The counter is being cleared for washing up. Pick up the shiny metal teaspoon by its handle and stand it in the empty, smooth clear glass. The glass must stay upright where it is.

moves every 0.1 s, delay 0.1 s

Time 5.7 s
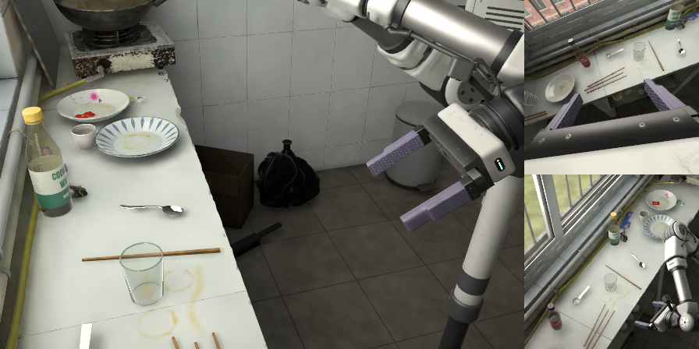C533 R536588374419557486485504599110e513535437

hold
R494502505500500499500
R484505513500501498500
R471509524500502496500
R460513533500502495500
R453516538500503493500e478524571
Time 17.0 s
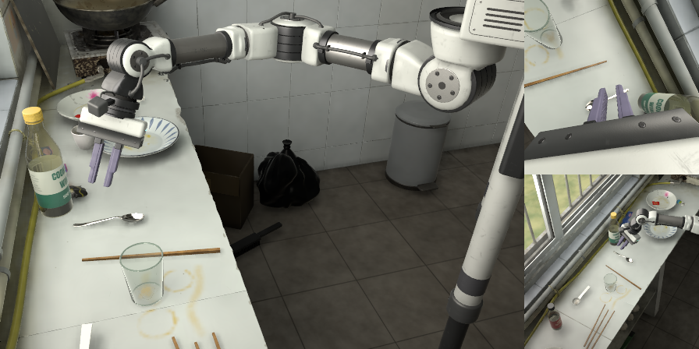C533 R423630441473587458404471502017e512588517

R494511503513468505500
R493511504513468504505
R493511504513467504500
R494511503513468505504
R494512504513468505500
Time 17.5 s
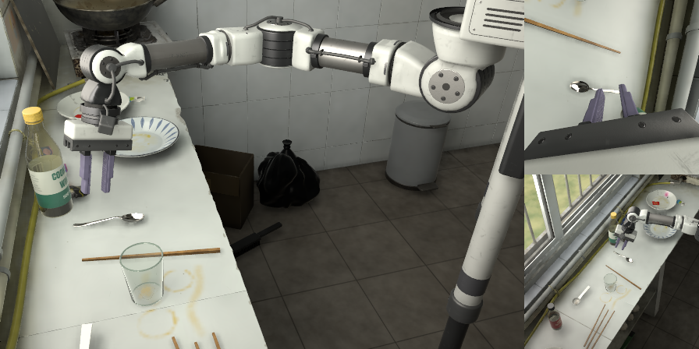C533 R419636443488594468425470441027e505587506

R494512504513468505500
R493513504512468504500
R493514504512468504500
R493515504513468505500
R493515504513469505500
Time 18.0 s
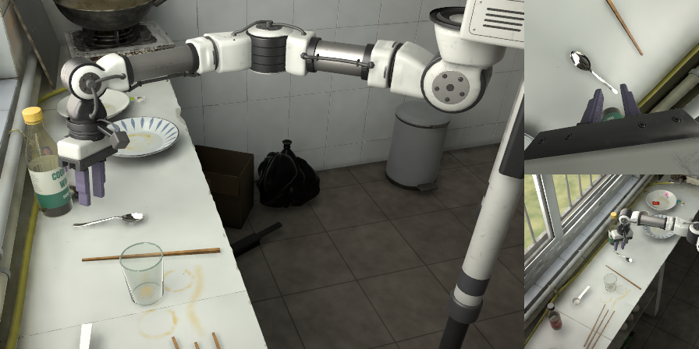C533 R416643444493598484471483406031e500586496

R494514503511472504500
R494513503509477503500
R495514502506485502500
R496515502
R498511500
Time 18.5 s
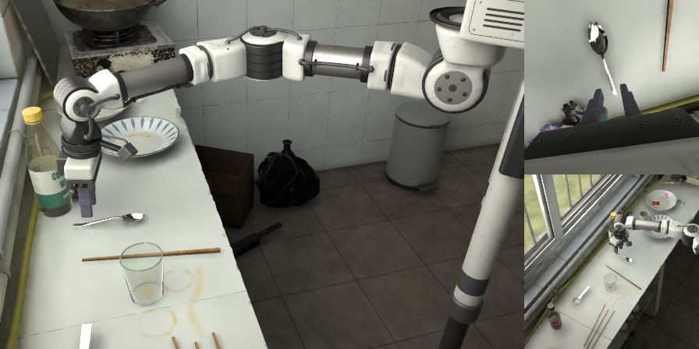C533 R413649446490599498513499401031e498587490

hold
hold
hold
R500501500
R501503500500499501500
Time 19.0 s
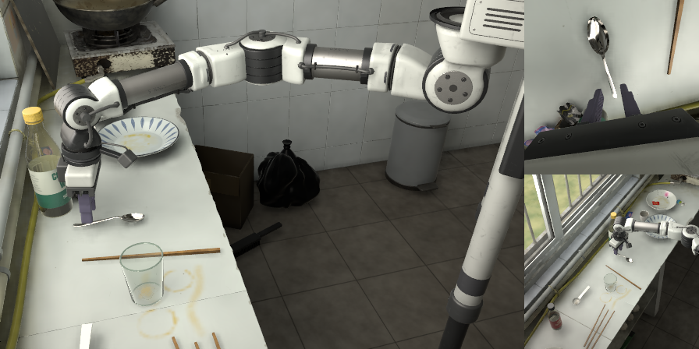C533 R412653446490599499515500401031e498588490

R502505500
R502506500500499500500
R501506500
R500506500
R500506500
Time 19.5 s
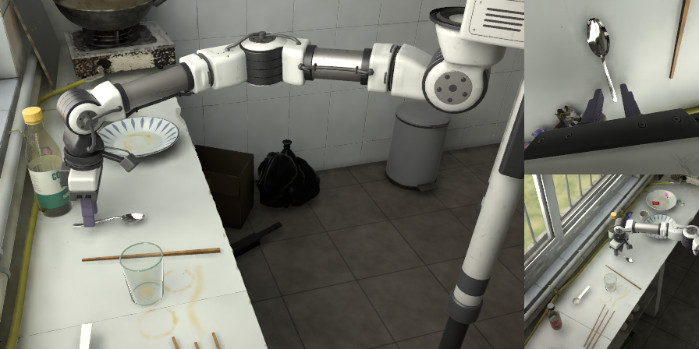C533 R413655446490599499516500401031e498589491

R500506500
R500506500
R500505500
R500505500
R500504500
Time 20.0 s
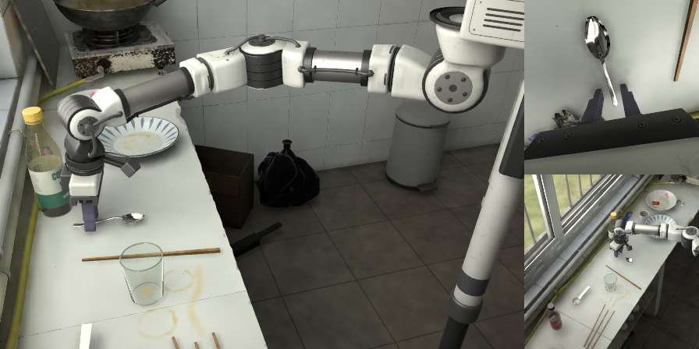C533 R413658446490599499516500401031e498591490

R500500500500500500503
hold
hold
R500500500500500500503
hold
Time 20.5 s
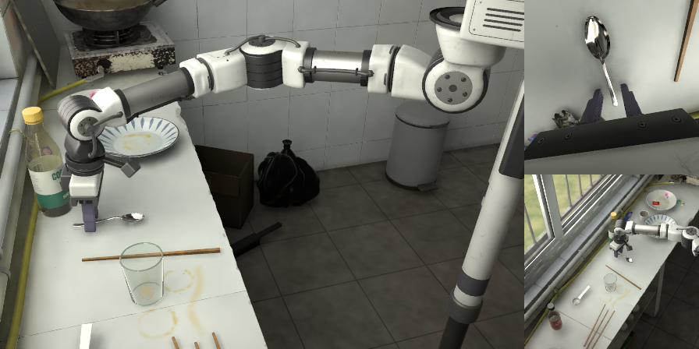C533 R413658446490599498516500401034e498591490

hold
R500500500500500500466
hold
hold
hold
R500499500
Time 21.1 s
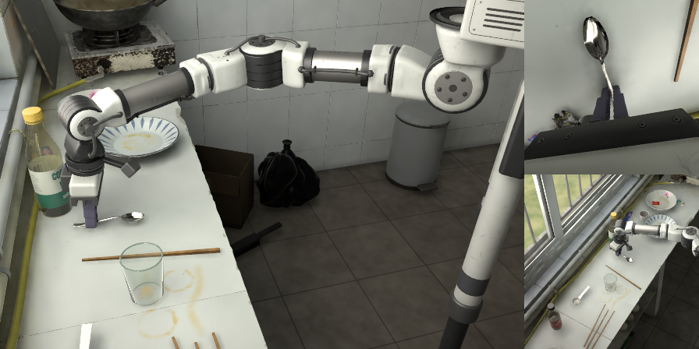C533 R413658446490599498516500401007e498591490

R500493500
R500485500
R501476500
R501472500
R500473501
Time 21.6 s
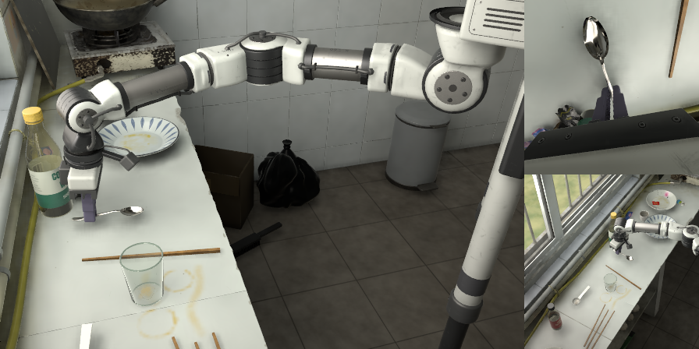C533 R413653446490599498516500401007e498588491

R500479501
R500488500
hold
hold
hold
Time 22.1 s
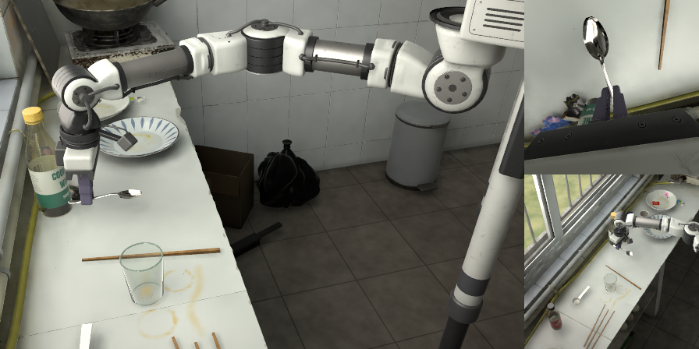C533 R413644446490599498516500401007e498584491

R502489496498498504500
R505476491495495509500
R511460483490491516500
R516453474487488520500
R520453467485486523500
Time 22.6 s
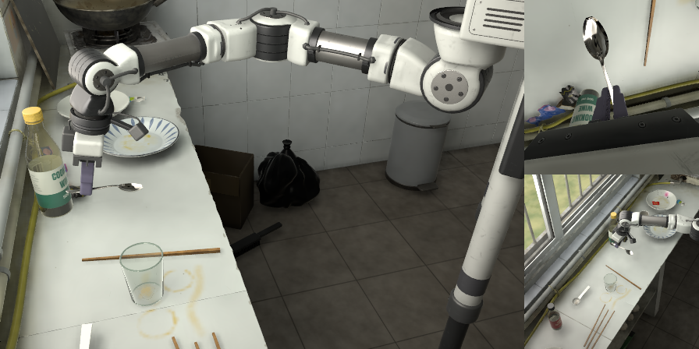C533 R416633441475596489525495403007e502580500

R522458462485485524500
R522464461485485525500
R523468459485485525500e518519526
R523472458484485525500
R524476457484485525500
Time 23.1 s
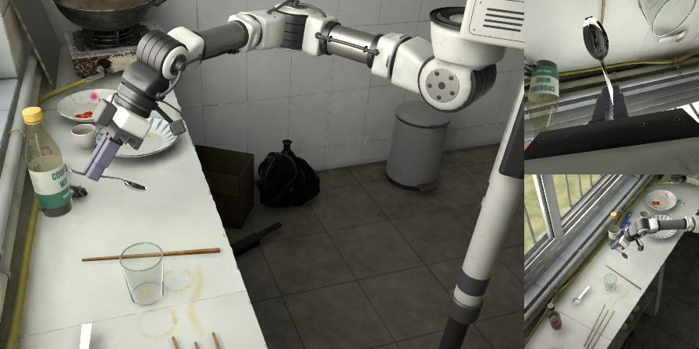C533 R427614422446572457552489415007e513581518

R524481456485485525500
R524486456485485524500
R522492460486486522500
R520497467488488518500
R515501474492492514500
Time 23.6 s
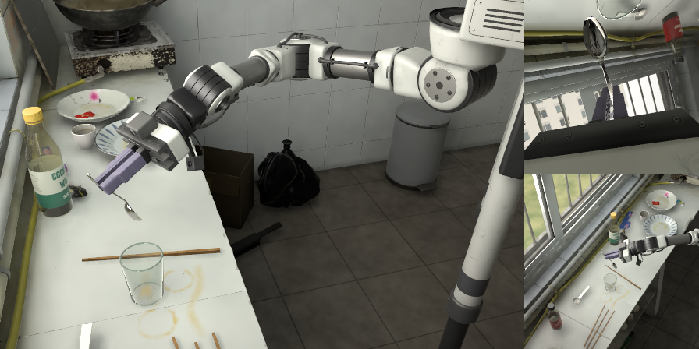C533 R439607402438533429574496433007e518600522

R511504481495495509500
R506504489
R502502496499499501500
hold
hold
hold
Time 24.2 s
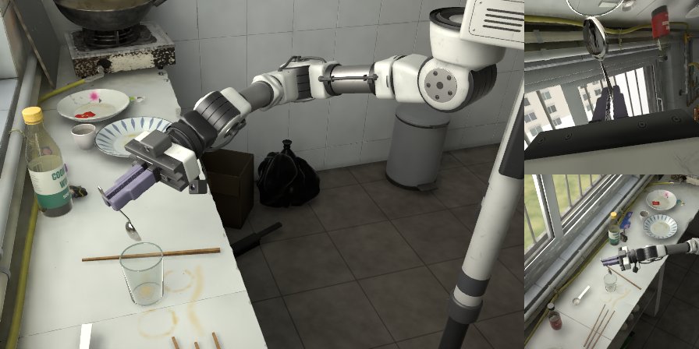C533 R442608395440522423579500438007e519612520

hold
R502507494
R503515489
R504530491
R503540499
R503542503
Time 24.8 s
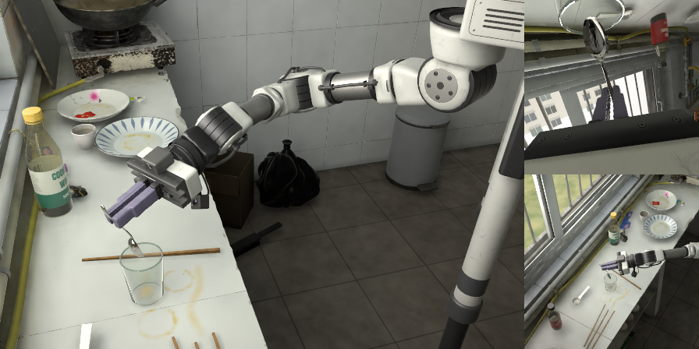C533 R443616393440522423578500438007e519618517

R503535502
R502527502
R502520501
R501514501
R501508501
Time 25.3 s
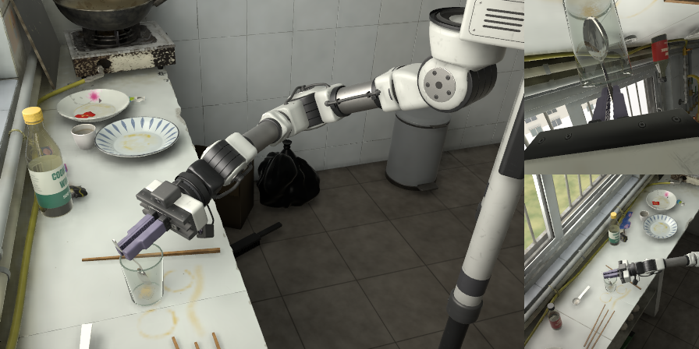C533 R444631394440522423578500438007e525628517

R500504501
hold
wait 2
R500500500500500500526
hold
hold
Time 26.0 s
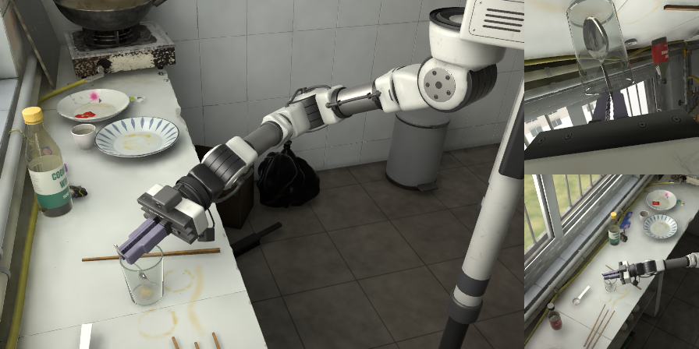C533 R444632394440522423578500438007e526629517

hold
hold
hold
R502497503500500500507
R506493507e506500506
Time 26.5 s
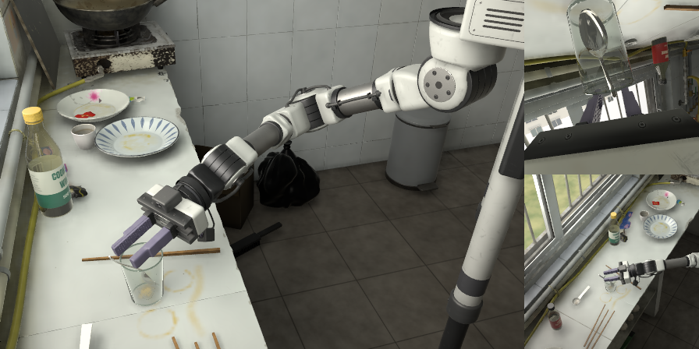C533 R444632394440522424578500438033e526629517

R511485514500500500514
R515476520
R518469524500500500512
R519467524
R516470521500500500506
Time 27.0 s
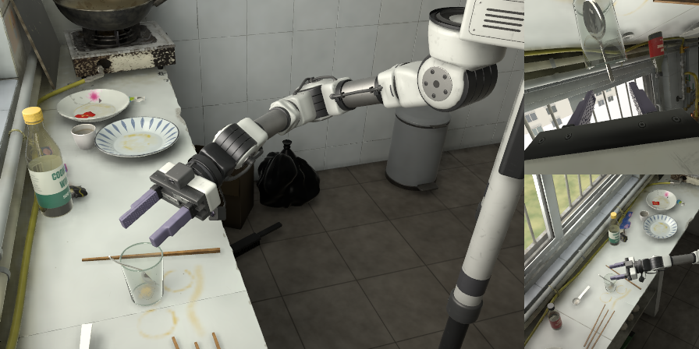C533 R450624402439522424578500438066e531625524

R512476516
R508484510
hold
hold
hold
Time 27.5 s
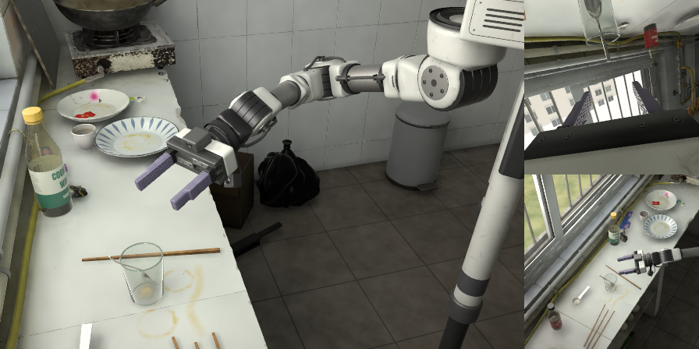C533 R456613409439522424578500438072e535616532

hold
hold
hold
hold
hold
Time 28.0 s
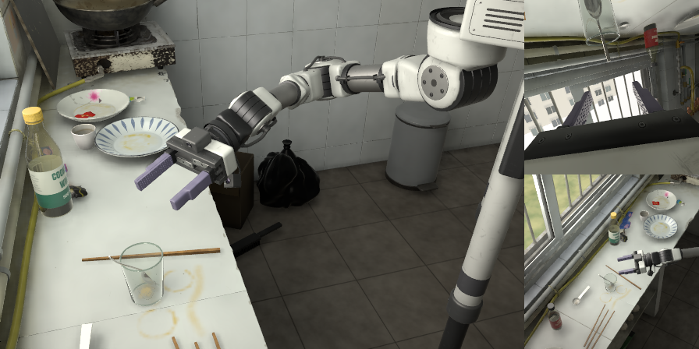C533 R456613408439522424578500438072e535616532

hold
hold
hold
hold
hold
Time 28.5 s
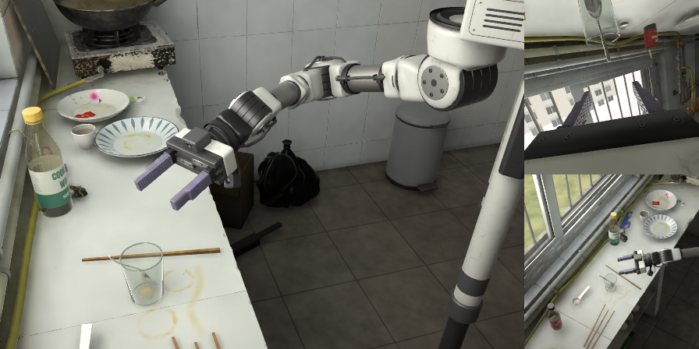C533 R456613408439522424578500438072e535616532

done
